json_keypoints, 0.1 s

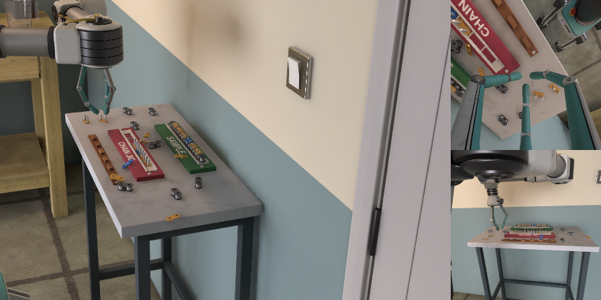R 466 -30 69, 5 -4 -100, -35 93 -6, 19, tips 0 -16 199, 14 8 200, -14 8 200. Base. Camera 13 -1834 756, 39 83 -40, 91 -41 3
{"arm": {"points": [459.5, -25.0, 188.4, 472.7, -47.8, 69.8, 459.2, -11.8, 67.6], "thumb": [0.0, -15.8, 199.2], "index": [13.6, 7.6, 199.7], "middle": [-13.5, 8.0, 199.8]}, "base": [0.0, 0.0, 0.000]}

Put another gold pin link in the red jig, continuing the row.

{"arm": {"points": [453.0, 0.8, 187.5, 468.4, -19.0, 68.5, 447.7, 13.7, 66.7], "thumb": [0.0, -15.9, 199.2], "index": [13.6, 7.8, 199.6], "middle": [-13.6, 8.1, 199.8]}}
